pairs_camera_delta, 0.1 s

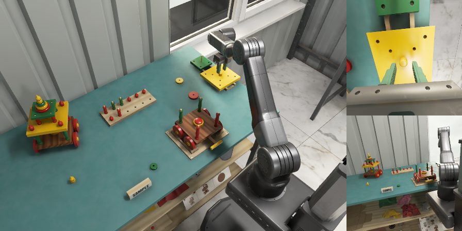R 275 -262 1615, 0 65 76, 79 -46 40, 38. Base. Camera 1131, 0 -65 -76

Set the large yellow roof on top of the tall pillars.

position x=+0 y=+4 z=+5 | base forward=+0 left=+0 turn_left=+0.0
